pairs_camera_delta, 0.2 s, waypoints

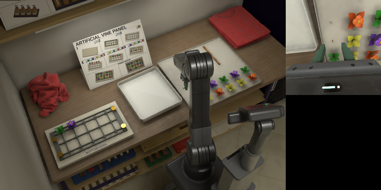R 265 -51 1837, 5 61 79, 89 -38 24, 44. Base. Camera 1520, -5 -61 -79

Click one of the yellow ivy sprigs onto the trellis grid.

position x=+45 y=-12 z=+11 rotation rx=+0.2 ry=+0.4 rz=-0.3 | base forward=+0 left=+0 turn_left=+0.0
